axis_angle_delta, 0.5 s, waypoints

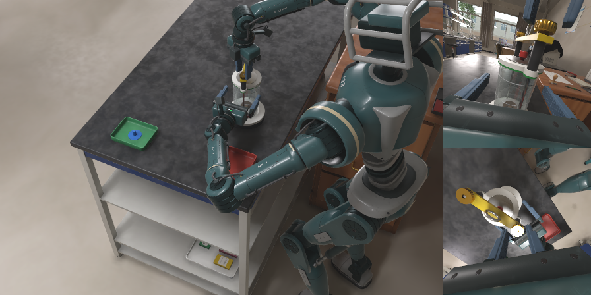R 460 104 264, -1 -1 -100, -99 16 1, 36. L 476 95 148, 33 -94 1, -94 -33 0, 110. Base. Camera -423 1081 1415, 47 -46 -76, -72 -69 -3

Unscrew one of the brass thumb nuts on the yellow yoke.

right position: 0.0 0.0 -1.1; rotation: 0.47 0.85 0.22 0.1
left position: 1.4 -4.1 0.0; rotation: 0.57 0.12 0.81 0.1
base: 0.0 0.0 0.0
